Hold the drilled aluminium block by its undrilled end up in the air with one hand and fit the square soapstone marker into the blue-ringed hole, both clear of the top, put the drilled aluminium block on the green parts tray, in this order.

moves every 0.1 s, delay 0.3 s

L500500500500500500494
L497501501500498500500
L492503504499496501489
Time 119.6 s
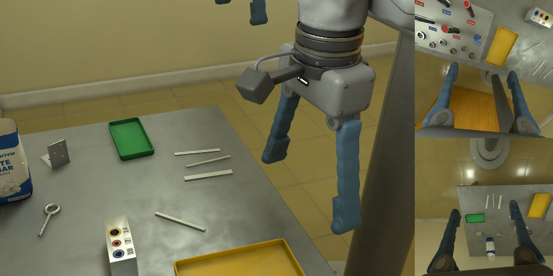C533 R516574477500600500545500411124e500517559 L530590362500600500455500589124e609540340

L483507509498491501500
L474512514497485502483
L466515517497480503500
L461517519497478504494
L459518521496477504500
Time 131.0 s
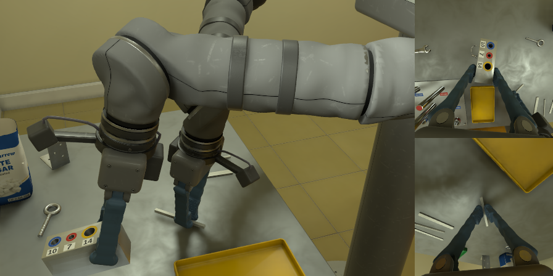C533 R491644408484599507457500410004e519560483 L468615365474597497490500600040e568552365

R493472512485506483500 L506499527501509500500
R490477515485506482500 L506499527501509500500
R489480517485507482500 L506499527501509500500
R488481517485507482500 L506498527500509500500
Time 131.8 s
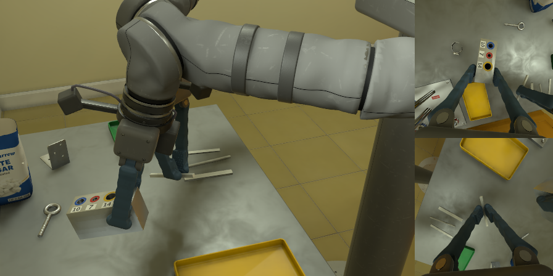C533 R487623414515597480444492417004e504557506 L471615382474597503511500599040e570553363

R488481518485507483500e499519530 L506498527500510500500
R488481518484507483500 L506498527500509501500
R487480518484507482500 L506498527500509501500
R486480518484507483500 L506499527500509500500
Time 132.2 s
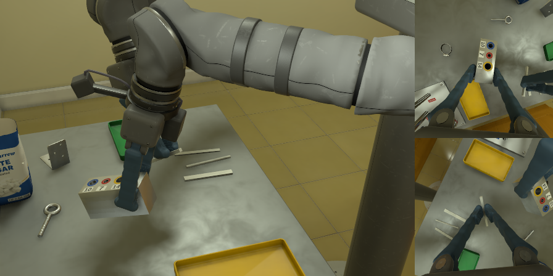C533 R483617420531587462436489424004e501562520 L473614392475597505521500598040e569554364

R487480518484506483500 L506499527501509500500
R487481518484506483500 L506499527501509500500
R487480519484507483500 L506498527501509500500
R487480518485507482500 L506498527500509500500
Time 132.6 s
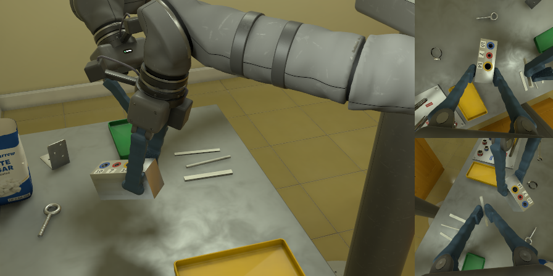C533 R478610426544571444428490431004e501568529 L475614401475597507532501595040e569554365

R487480519485507483500 L506498527500509500500
R486480518485507483500 L506498527500509500500
R486480518484507483500 L506498527500510500500
R486479519484507483500 L506498528500510500500
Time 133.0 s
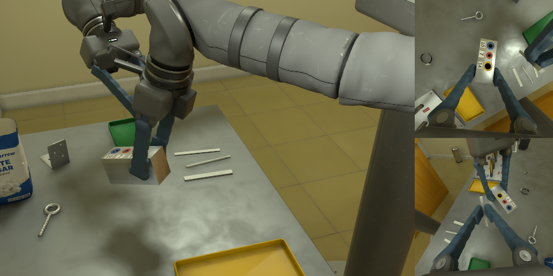C533 R474603433551550430421494439004e502573535 L477614410477597511541500591040e567555366

R486480519484507483500 L506499527500509500500
R487482517484506483500 L506499526501509500500
R489488514485506483500 L506499525501508500500
R493497507487506485500 L505498519501507500500
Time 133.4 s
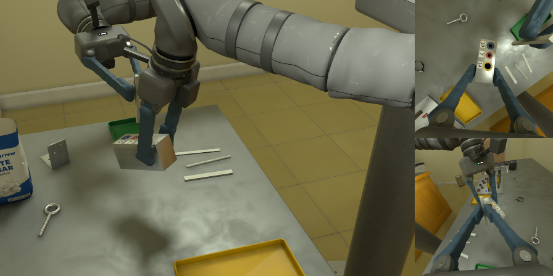C533 R469596439552526419416500446004e504577539 L478614419478597513551500586040e565555369

R497505502489505488500 L504498514
R500509499493503493500 L502498508500503501500
R501509498496502496500
R501506498
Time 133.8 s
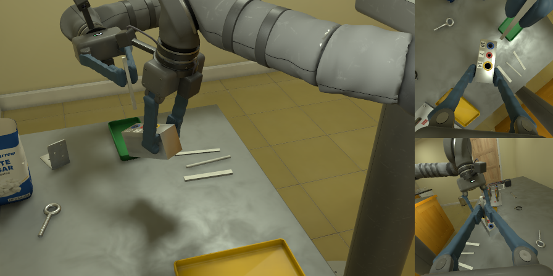C533 R465592444549502413413508451004e506582540 L480614427480597515559500580040e563556371

hold
hold
hold
R500503501499500499500
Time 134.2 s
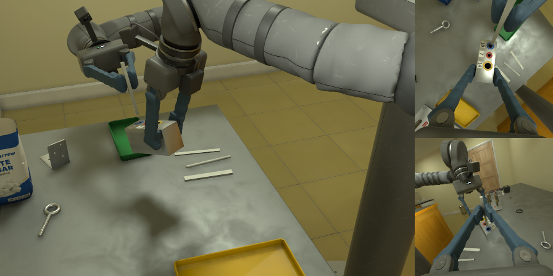C533 R465595443546493411412511454004e509586539 L481614429480597515562500579040e563556372

R499505501498500498500
R499507501496500497500
R499507501496500497500
R500507500
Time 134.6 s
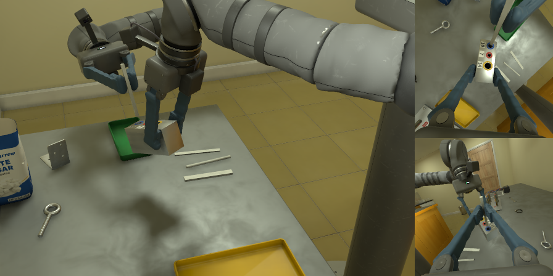C533 R465595443546492411412511454004e509586538 L481614429480597515562500579040e563556372

R501506500
R501505500
R501505499
R501505499
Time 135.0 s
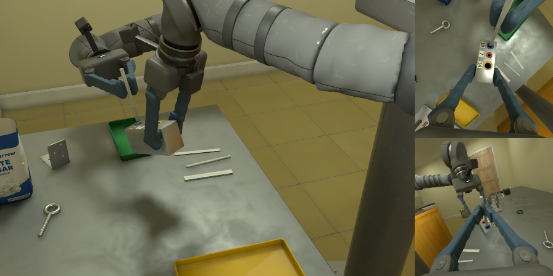C533 R465598443545487412412512453004e509586535 L481614429480597515561500579040e563556372

R501505499
R501503499
hold
hold
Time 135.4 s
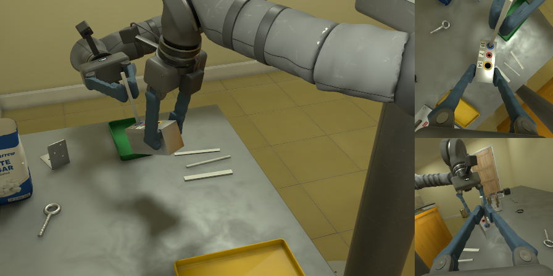C533 R465599443545487412412513453004e509586534 L481614429480597515561500579040e563556372

hold
R500502500499500498500
R501504500498500497500
R501508499498500497500
R502510499498500498500
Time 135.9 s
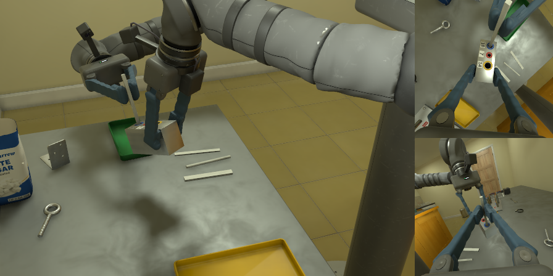C533 R465600443545487412412512453004e509586534 L481614429480597515562500579040e563556372

R503512498
R504512497
R504513497500499499500
R504512497
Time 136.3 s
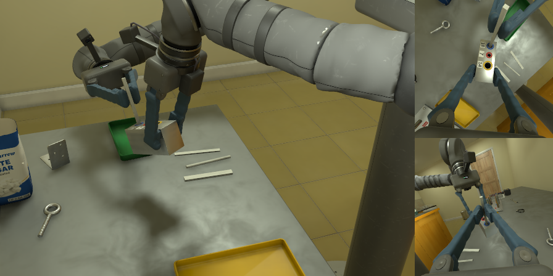C533 R465602443545484412413514453004e509586531 L481614429480597515562500579040e563556372

R503510498
R503508498
R502506499
R502505498
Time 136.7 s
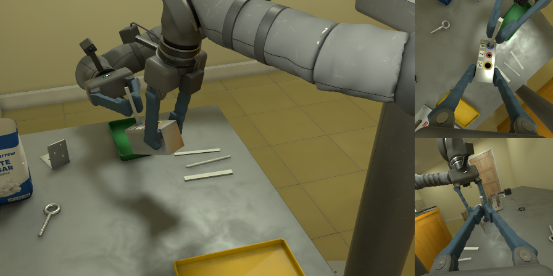C533 R467607442545483412413515453004e509585526 L481614429480597515562500579040e563556372

hold
hold
hold
hold
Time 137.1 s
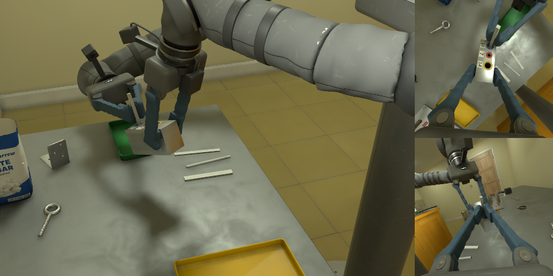C533 R467609441545483412413515452004e509584523 L481614429480597515562500579040e563556372

R500500500500500500522
hold
hold
hold
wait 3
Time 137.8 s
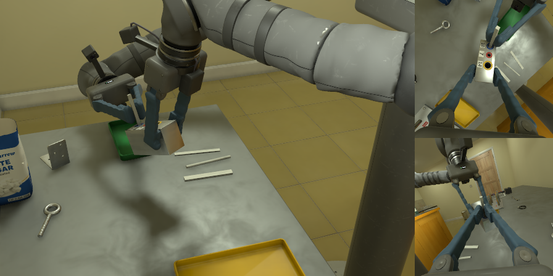C533 R467609441545483412413515452004e509584522 L481614429480597515561500579040e563556372

hold
R499500503
R497500508500501500500
R496501516
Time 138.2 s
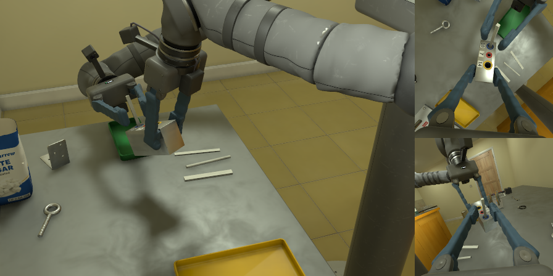C533 R467609441545483412413515452028e509584522 L481614429480597515561500579040e563556372

R497501525500500500500
R504499529
R513495529
R521491526
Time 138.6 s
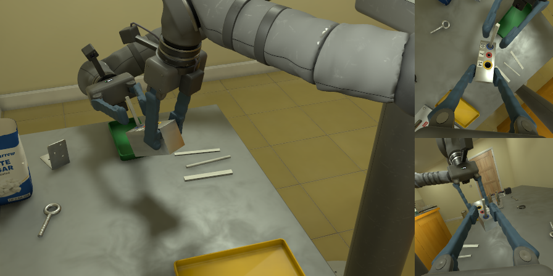C533 R467609443545483412413515453028e509584524 L481614429480597515562500579040e563556372

R527488525 L499499502
R536484528 L497500507500502500500
R544481532 L492501515501505500500
R548479533 L486503527501508500500
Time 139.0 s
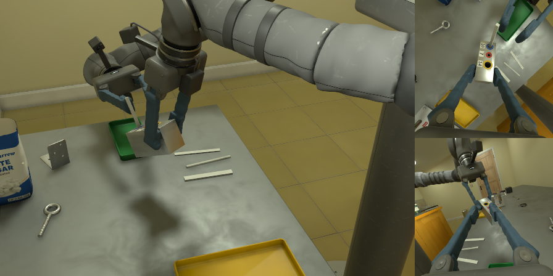C533 R469608453545484412413515452028e513592541 L481614429480597516562500579040e563556372

R546480531 L481505537502512501500
R537484524 L477506545502514502500
R526489517 L476507549502515502500
R514494509 L475507550502515502500
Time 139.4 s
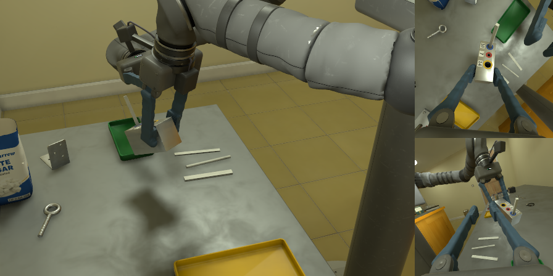C533 R482603463545484412413515453028e523601563 L478615433481597517565499576040e560557376

L475507550502516502500
L474507550502516502500
L475507549502516502500
L477508546502515502500
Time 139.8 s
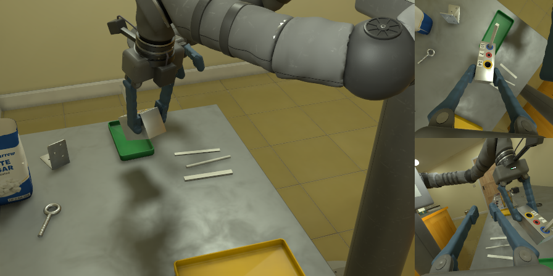C533 R492598469545484412413515453028e531602575 L470618449484596522577498564040e552559390

L481510538502515503500
L487514526502512503500
L492515515501510502500
L496513506
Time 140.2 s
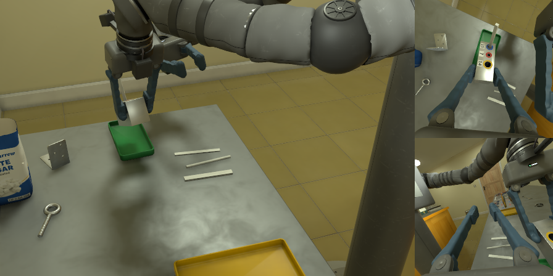C533 R493598470545483412413515453028e531602575 L462621465488595527588497548040e545559411

L498509503500503501500
hold
L500501500
hold
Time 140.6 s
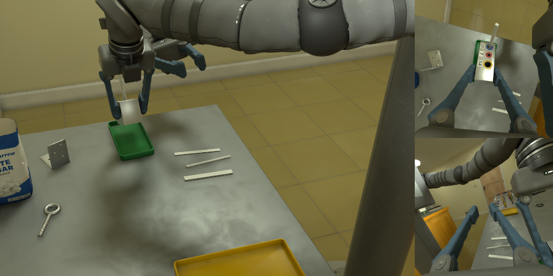C533 R493598470545483412413515452028e531602575 L458626472490595530593498537040e543560424

L500498499501500500500
hold
L500499500
L499502504501500501500
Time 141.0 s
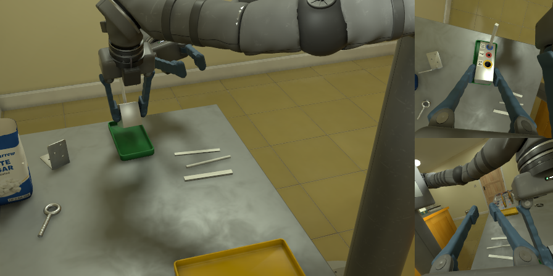C533 R493598470545483412413515452028e531602575 L458627472489595530593499536040e543560425

L497507510502501501500
L496510511502501502500
L497510508503500502500
L499509501
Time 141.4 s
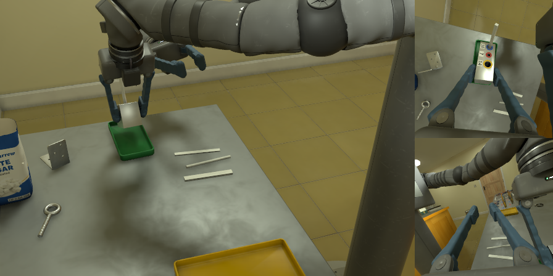C533 R493598470545483412413515452028e531602575 L458628472489595530593499536040e544560425

L501508495503500501500
L503509493
L504510491
L504513490
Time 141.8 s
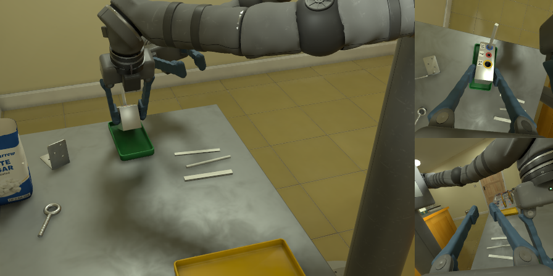C533 R493598470545483412413515452028e531602575 L457631475488594532593500536040e544562428

L504514491
L503513493
L502512494
L502509496499500500500
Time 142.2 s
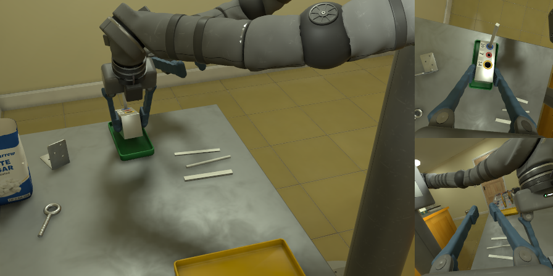C533 R493598470545483412413515453028e531602575 L458635473487593535594500535040e545565423

L501508497
L501506499
L501504499
L500502500
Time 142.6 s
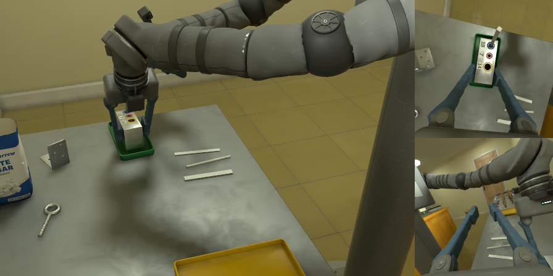C533 R493598470545483412413515453028e531602575 L459639470487593535594500535040e546568422

hold
hold
hold
L500500500
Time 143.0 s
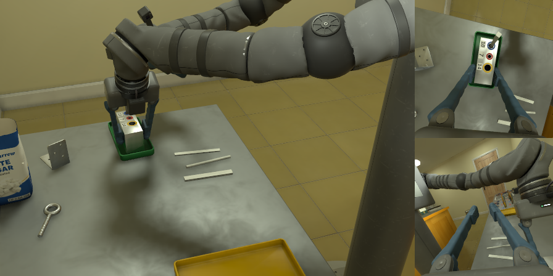C533 R493598470545483412413515453028e531602575 L459640470487593534594500535040e546568422

hold
hold
hold
L500500500500500500514
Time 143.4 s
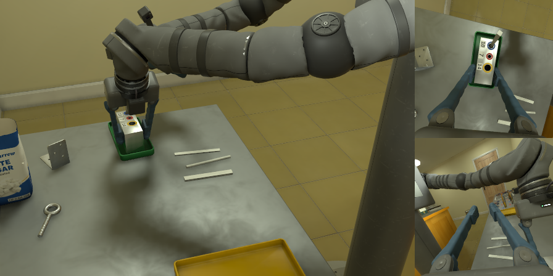C533 R493598470545483412413515453028e531602575 L459640470487593534594500535040e546568422

hold
hold
hold
hold
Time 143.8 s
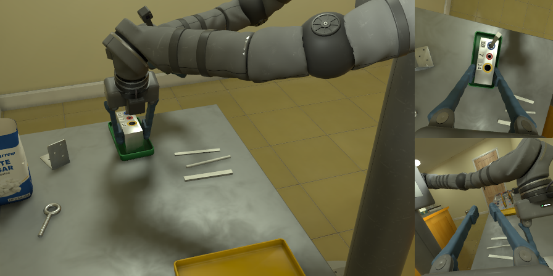C533 R493598470545483412413515452028e531602575 L459640470487593534594500535040e546568422

hold
L500499499
L502494496
L503485492
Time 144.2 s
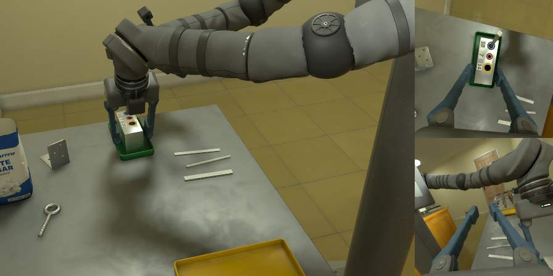C533 R493598470545483412413515452028e531602575 L459640470487593534594500535054e546568422

L505473486
L507462482
L508456479500500499500
L508455478
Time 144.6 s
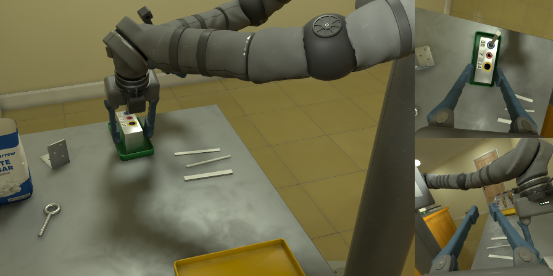C533 R493598470545483412413515452028e531602575 L459638469487593534594500535054e546568419

L507457480
L506461482
L504473487
hold
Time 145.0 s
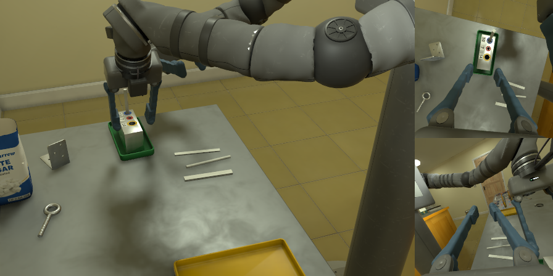C533 R493598470545483412413515453028e531602575 L462625463487593534593500536054e547565408

L501496498
hold
hold
hold
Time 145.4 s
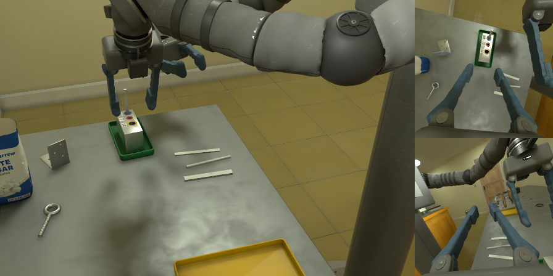C533 R493598470545483412413515453028e531602575 L464614458487593534593500536054e548561402

hold
hold
hold
hold
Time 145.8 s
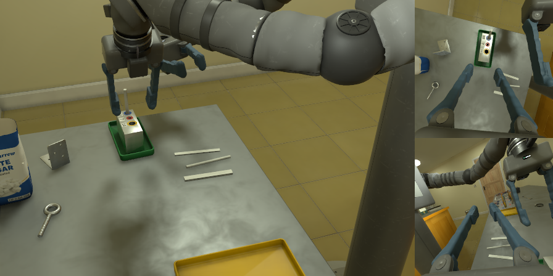C533 R493598470545483412413515452028e531602575 L464614458488593534594499535054e548561402

hold
hold
hold
hold
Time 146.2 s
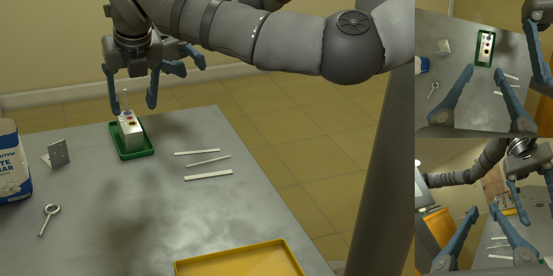C533 R493598470545483412413515452028e531602575 L464614458488593534594499535054e548561402

done
